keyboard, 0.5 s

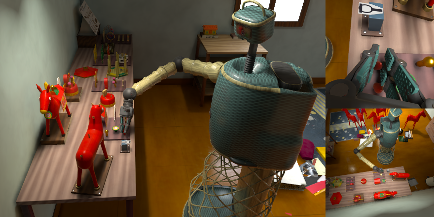R -197 1108 1449, -11 76 -64, -99 0 17, 15. Base. Camera 1153, 2 54 84, 100 -4 0

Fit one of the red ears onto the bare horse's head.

> a1 r23 x6
